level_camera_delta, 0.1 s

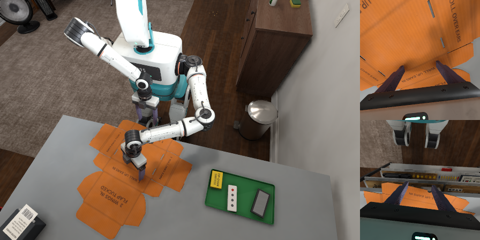R -204 895 508, -8 97 -23, 94 0 -35, 80. L -254 916 243, -20 96 -19, 68 0 -73, 109. Base. Camera 934, -2 87 49, 100 3 0

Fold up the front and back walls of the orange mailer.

R501500499500500500500 L541516495503492498501
